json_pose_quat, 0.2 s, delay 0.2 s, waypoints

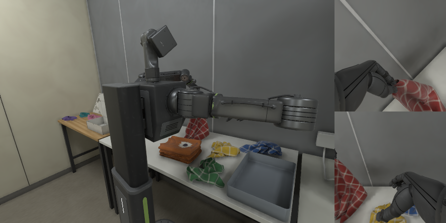R 494 -139 248, 4 75 -66, 100 -1 5, 70, tips 12 -2 104, 18 80 105, 3 81 105, -11 81 102, -23 81 90. L 587 203 330, 5 -6 -100, -100 -5 -4, 0, tips 12 -28 105, 18 -40 105, 3 -40 106, -11 -38 102, -24 -40 92. Base. Camera -357 -608 547, 60 76 -25, 77 -63 -6
{"right": {"position": [0.494, -0.139, 0.248], "rotation": [0.273, -0.639, -0.648, -0.312], "gripper": 0.070, "thumb": [0.012, -0.002, 0.104], "index": [0.018, 0.080, 0.105], "middle": [0.003, 0.081, 0.105], "ring": [-0.011, 0.081, 0.102], "little": [-0.023, 0.081, 0.090]}, "left": {"position": [0.587, 0.203, 0.330], "rotation": [0.006, 0.724, -0.688, 0.038], "gripper": 0.000, "thumb": [0.012, -0.028, 0.105], "index": [0.018, -0.040, 0.105], "middle": [0.003, -0.040, 0.106], "ring": [-0.011, -0.038, 0.102], "little": [-0.024, -0.040, 0.092]}, "base": [0.000, 0.000, 0.000]}

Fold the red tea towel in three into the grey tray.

{"right": {"position": [0.499, -0.118, 0.268], "rotation": [0.321, -0.623, -0.598, -0.390], "index": [0.018, 0.081, 0.105]}, "left": {"position": [0.573, 0.202, 0.410], "rotation": [0.009, 0.718, -0.694, 0.045], "thumb": [0.017, -0.061, 0.089], "index": [0.016, -0.024, 0.097], "middle": [0.004, -0.030, 0.101], "ring": [-0.010, -0.039, 0.102], "little": [-0.023, -0.041, 0.092]}, "base": [0.001, 0.000, -0.001]}
